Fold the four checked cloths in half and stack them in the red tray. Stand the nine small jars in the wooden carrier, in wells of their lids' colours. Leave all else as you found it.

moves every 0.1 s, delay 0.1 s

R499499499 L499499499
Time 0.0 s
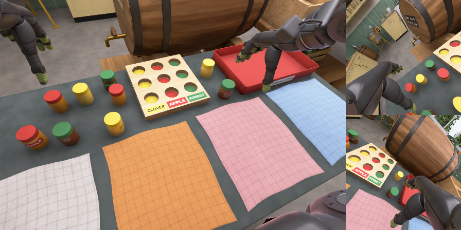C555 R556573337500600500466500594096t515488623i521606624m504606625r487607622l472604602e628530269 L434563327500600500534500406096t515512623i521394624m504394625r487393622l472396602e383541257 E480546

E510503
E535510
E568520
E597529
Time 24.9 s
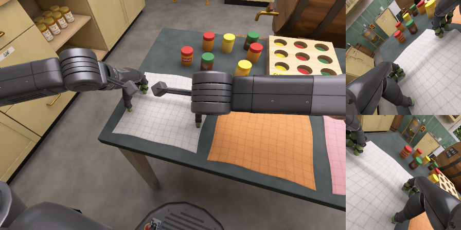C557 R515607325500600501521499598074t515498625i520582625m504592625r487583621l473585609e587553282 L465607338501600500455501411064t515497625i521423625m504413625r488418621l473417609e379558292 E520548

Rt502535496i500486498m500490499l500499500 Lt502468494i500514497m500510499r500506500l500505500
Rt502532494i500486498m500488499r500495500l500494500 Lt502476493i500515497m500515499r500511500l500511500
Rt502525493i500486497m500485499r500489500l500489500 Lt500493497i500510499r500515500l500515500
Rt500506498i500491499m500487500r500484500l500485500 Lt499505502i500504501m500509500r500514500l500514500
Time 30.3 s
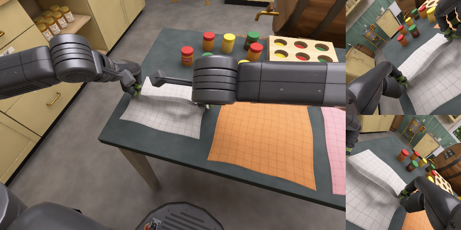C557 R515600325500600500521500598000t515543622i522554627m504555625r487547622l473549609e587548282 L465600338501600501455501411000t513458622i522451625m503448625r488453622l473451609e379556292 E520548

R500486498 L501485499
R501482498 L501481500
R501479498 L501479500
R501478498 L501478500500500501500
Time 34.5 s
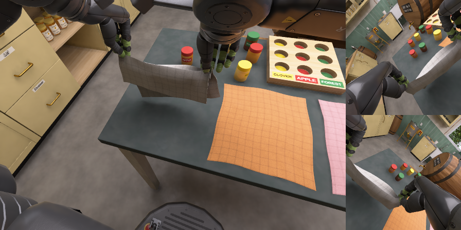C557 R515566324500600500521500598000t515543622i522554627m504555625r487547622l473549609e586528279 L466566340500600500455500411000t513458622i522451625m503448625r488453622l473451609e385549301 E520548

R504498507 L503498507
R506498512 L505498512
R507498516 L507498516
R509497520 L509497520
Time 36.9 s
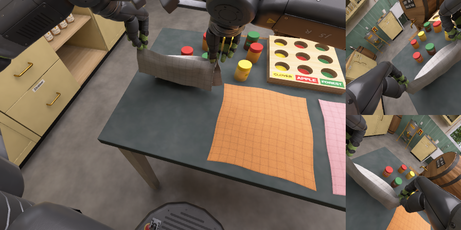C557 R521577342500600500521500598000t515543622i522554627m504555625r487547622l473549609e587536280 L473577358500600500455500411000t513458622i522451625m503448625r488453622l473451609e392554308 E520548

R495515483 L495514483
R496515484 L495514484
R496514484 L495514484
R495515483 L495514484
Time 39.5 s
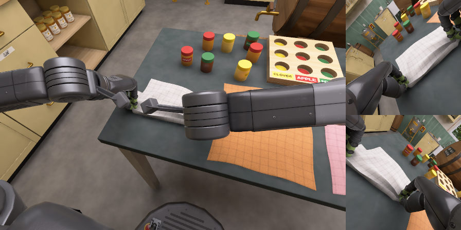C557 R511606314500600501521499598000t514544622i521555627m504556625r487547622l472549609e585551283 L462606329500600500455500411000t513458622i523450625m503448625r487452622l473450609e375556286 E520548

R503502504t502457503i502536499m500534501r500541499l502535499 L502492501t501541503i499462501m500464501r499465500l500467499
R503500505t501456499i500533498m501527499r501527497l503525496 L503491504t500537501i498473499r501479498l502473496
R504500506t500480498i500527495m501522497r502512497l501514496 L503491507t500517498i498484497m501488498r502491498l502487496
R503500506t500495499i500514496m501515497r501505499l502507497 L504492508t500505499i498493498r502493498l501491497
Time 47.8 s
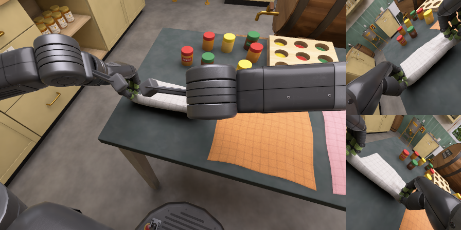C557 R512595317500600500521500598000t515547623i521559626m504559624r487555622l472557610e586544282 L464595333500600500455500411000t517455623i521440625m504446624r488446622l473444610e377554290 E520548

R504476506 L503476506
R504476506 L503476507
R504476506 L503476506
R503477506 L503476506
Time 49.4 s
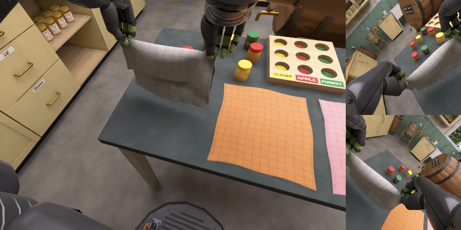C557 R516560327500600500521500598000t515547623i521559626m504559624r487555622l472557610e586526278 L467560344500600500455500411000t517454622i521440625m504446624r488446622l473444610e389548304 E520548

R501494500 L502494500
R501497500
hold
L500499499
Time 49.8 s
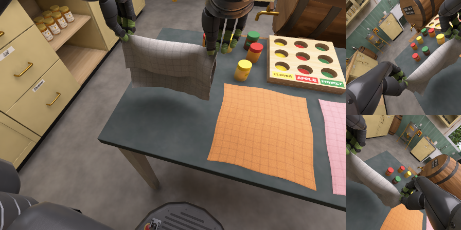C557 R517559328500600500521500598000t515547623i521559626m504559624r487555622l472557610e585525278 L468558344500600500455500411000t517454622i521440625m504446624r488446622l473444610e390548306 E520548

hold
hold
hold
hold
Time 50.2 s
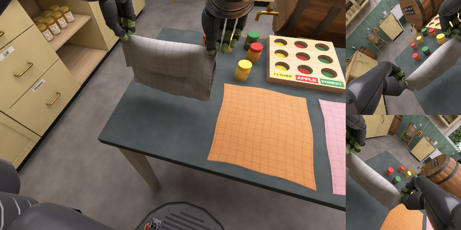C557 R517559328500600500521500598000t515547623i521559626m504559624r487555622l472557610e586525278 L468558345500600500455500411000t517454622i521440625m504446624r488446622l473444610e390548306 E520548

hold
hold
hold
hold
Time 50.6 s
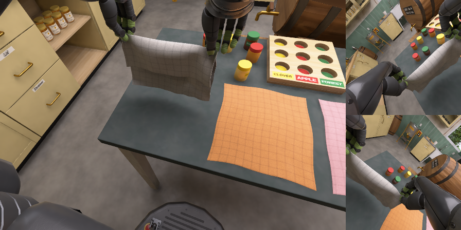C557 R517559328500600500521500598000t515547623i521559626m504559624r487555622l472557610e586525278 L468558345500600500455500411000t517454622i521440625m504446624r488446622l473444610e390548306 E520548

hold
hold
hold
hold
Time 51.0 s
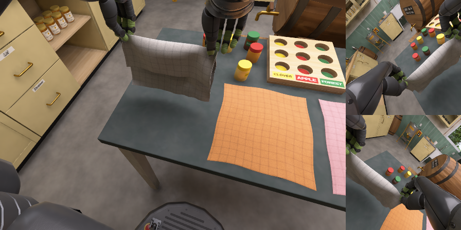C557 R517559328500600500521500598000t515547623i521559626m504559624r487555622l472557610e586525278 L468558345500600500455500411000t517454622i521440625m504446624r488446622l473444610e390548305 E520548

hold
hold
hold
hold
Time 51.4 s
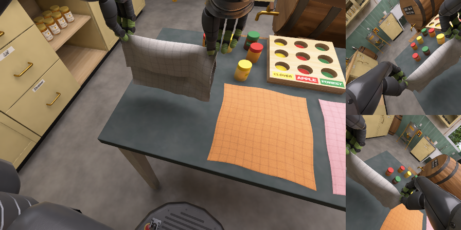C557 R517559328500600500521500598000t515547623i521559626m504559624r487555622l472557610e586525278 L468558345500600500455500411000t517454622i521440625m504446624r488446622l473444610e390548305 E520548

hold
hold
hold
hold
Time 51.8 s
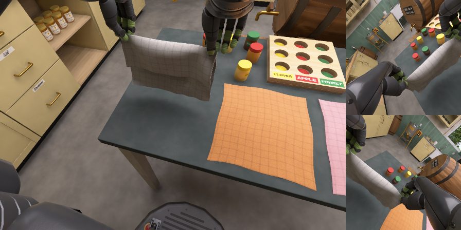C557 R517559328500600500521500598000t515547623i521559626m504559624r487555622l472557610e586525278 L468558345500600500455500411000t517454622i521440625m504446624r488446622l473444610e390548305 E520548

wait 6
E488497
E463490
E435483
E419479
E425480
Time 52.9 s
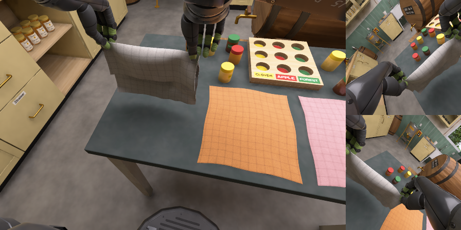C555 R504559329500600500508500600000t515547623i521559626m504559624r487555622l472557610e579526288 L453559339500600500466500406000t517454622i521440625m504446624r488446622l473444610e381548290 E513546

E450487
hold
hold
hold
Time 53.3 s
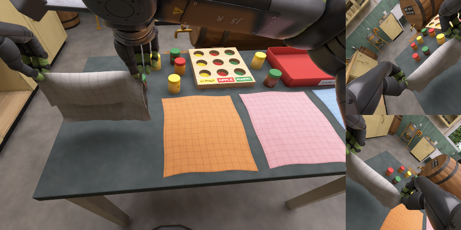C551 R479560326500600500482500598000t515547623i521559626m504559624r487555622l472557610e561527306 L427560323500600500491500400000t517454622i521440625m504446624r488446622l473444610e370549258 E498542

hold
hold
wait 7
B500498500
B501492500
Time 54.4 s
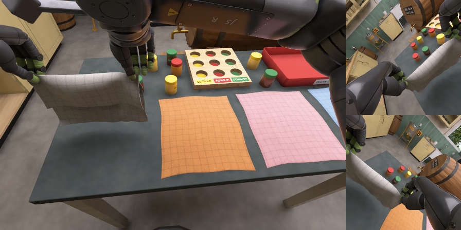C551 R478560326500600500481500598000t515547623i521559626m504559624r487555622l472557610e561527306 L426560322500600500492500400000t517454622i521440625m504446624r488446622l473444610e370549256 E497542

B502484500
B503477500
B503470500
B504463501
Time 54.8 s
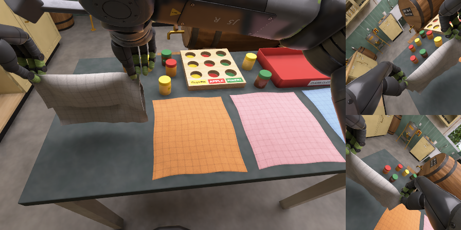C551 R478560326500600500481500598000t515547623i521559626m504559624r487555622l472557610e560527306 L427560322500600500492500400000t517454622i521440625m504446624r488446622l473444610e369549257 E497542

B505458501
B505452500
B506447500
B507443501
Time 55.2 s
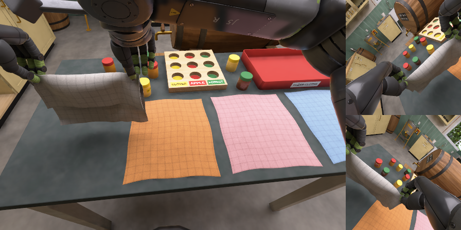C551 R478560326500600500481500598000t515547623i521559626m504559624r487555622l472557610e562527306 L427560322500600500492500400000t517454622i521440625m504446624r488446622l473444610e370549257 E497542

B507438501
B507435500
B507433500
B508430500
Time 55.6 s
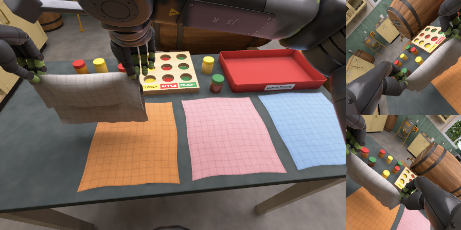C551 R478560326500600500481500598000t515547623i521559626m504559624r487555622l472557610e557527306 L427560322500600500492500400000t517454622i521440625m504446624r488446622l473444610e366549256 E497542

B508431501
B508430501
B507431501
B507433500
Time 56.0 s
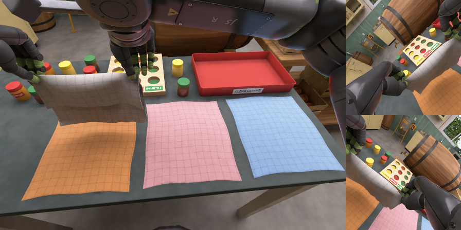C551 R478560326500600500481500598000t515547623i521559626m504559624r487555622l472557610e557527305 L426560322500600500492500400000t517454622i521440625m504446624r488446622l473444610e366549256 E497542

B507434500
B507436501
B507440501
B507445500
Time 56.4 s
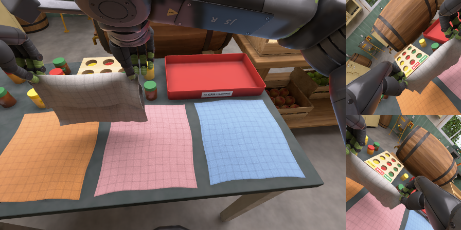C551 R478560326500600500481500598000t515547623i521559626m504559624r487555622l472557610e560527306 L426560322500600500492500400000t517454622i521440625m504446624r488446622l473444610e369549256 E497542

B506451500
B505455500
B504461501
B503468501
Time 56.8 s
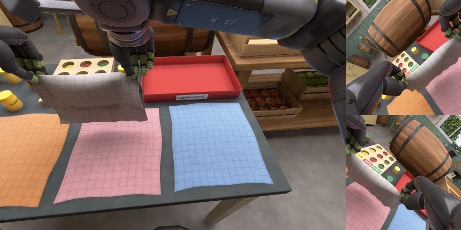C551 R477560326500600500481500598000t515547623i521559626m504559624r487555622l472557610e558527306 L426560322500600500493500400000t517454622i521440625m504446624r488446622l473444610e367549256 E497542

B503475500
B502482500
B501489500
hold
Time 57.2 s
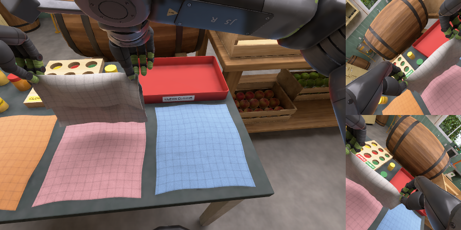C551 R477560326500600500481500598000t515547623i521559626m504559624r487555622l472557610e559527306 L426560322500600500493500400000t517454622i521440625m504446624r488446622l473444610e368549256 E497542

hold
hold
hold
hold
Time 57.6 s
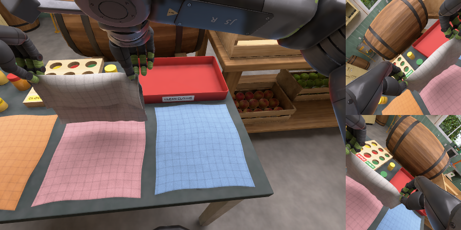C551 R478560326500600500481500598000t515547623i521559626m504559624r487555622l472557610e561527306 L426560322500600500492500400000t517454622i521440625m504446624r488446622l473444610e370549256 E497542

hold
hold
hold
hold
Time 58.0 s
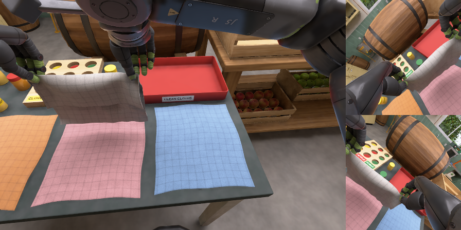C551 R478560326500600500481500598000t515547623i521559626m504559624r487555622l472557610e561527306 L426560322500600500492500400000t517454622i521440625m504446624r488446622l473444610e369549256 E497542

hold
hold
hold
hold
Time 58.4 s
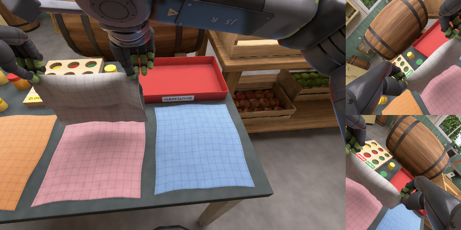C551 R478560326500600500481500598000t515547623i521559626m504559624r487555622l472557610e561527306 L426560322500600500492500400000t517454622i521440625m504446624r488446622l473444610e369549256 E497542

hold
hold
hold
hold
hold
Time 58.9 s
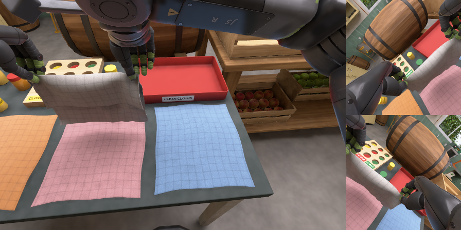C551 R478560326500600500481500598000t515547623i521559626m504559624r487555622l472557610e561527306 L426560322500600500492500400000t517454622i521440625m504446624r488446622l473444610e369549256 E497542

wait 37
R504499500 L504498500
R508498501 L508498501
R513498502 L513498502
R517497503 L517497503
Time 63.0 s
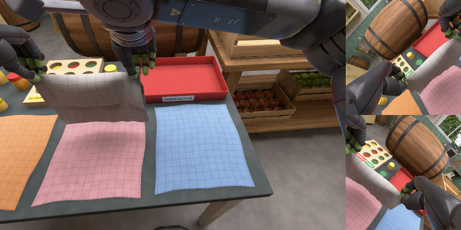C551 R479560326500600500481500598000t515547623i521559626m504559624r487555622l472557610e562527306 L428560323500600500492500400000t517454622i521440625m504446624r488446622l473444610e370549258 E497542

R521497504 L521496504
R524496505 L524496505
R528496506500499500500 L529496506
R532495508 L532496507
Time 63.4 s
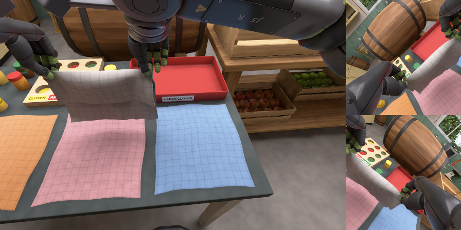C551 R486560328500600500481500598000t515547623i521559626m504559624r487555622l472557610e569528305 L435559325500600500492500400000t517454622i521440625m504446624r488446622l473444610e374548265 E497542

R534495508 L534496508
R534495508 L534496508
R533496507 L533495508
R534496508500499500500 L534495508e523491524
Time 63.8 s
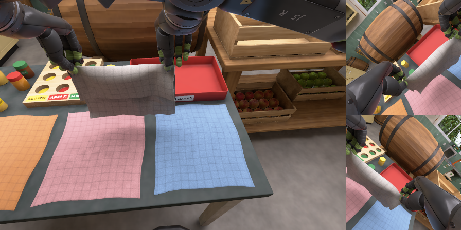C551 R501558332500600500480500598000t515547623i521559626m504559624r487555622l472557610e584530302 L449558328500600500492500400000t517454622i521440625m504446624r488446622l473444610e384546278 E497542

R533496508 L533496508
R533495509 L533496509501499500500
R532495512 L532496511
R531496515 L531496514
